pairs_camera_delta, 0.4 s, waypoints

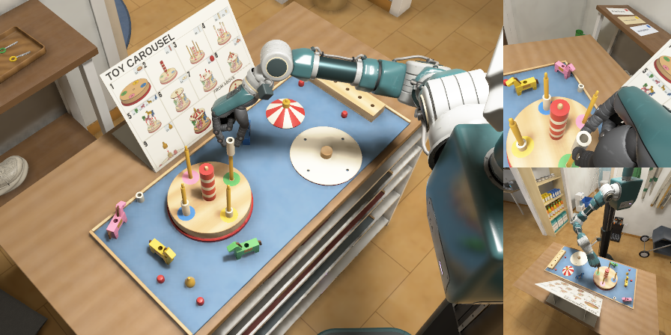R -51 -60 1239, 1 83 55, -100 -3 6, 6, tips 15 31 124, 16 59 126, 6 44 69, -10 41 61, -21 40 55. Base. Camera 1193, 1 -56 -83

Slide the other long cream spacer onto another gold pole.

position x=+0 y=+30 z=+44 grip=-6 thumb thumb_x=+1 thumb_y=+6 thumb_z=-2 index index_x=+1 index_y=-6 index_z=-2 middle middle_x=+0 middle_y=+0 middle_z=+0 ring ring_x=+0 ring_y=-1 ring_z=+0 little little_x=+0 little_y=+0 little_z=+0 | base forward=+0 left=+0 turn_left=+0.0
